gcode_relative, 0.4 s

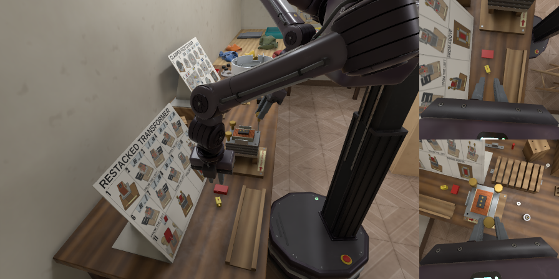R 348 8 202, 42 3 -91, 7 -100 0, 23. L 520 278 142, -7 -25 -96, -96 27 0, 20. Base. Camera 514 775 629, 3 -82 -57, -100 0 -6

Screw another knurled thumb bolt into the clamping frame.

T1 G91 G1 X0.3 Y0.1 Z-9.3 A0.0 B0.0 C0.0 S0.5
